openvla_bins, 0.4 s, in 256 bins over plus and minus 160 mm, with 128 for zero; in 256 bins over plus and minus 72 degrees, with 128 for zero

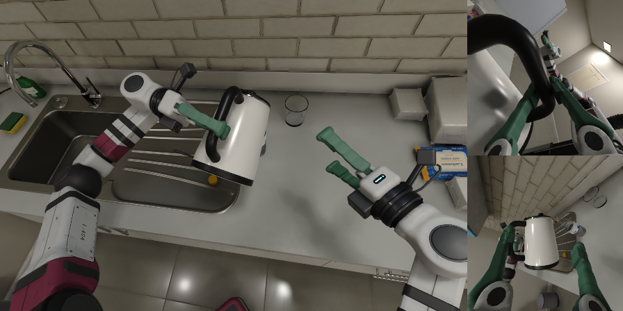R 182 -4 452, -45 -59 67, 43 52 74, 100. L -26 -51 474, 86 43 -29, -23 -18 -96, 14. Camera 741, -12 -50 -86

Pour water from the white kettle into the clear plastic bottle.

128 128 128 128 128 128 255 128 123 126 126 127 129 1
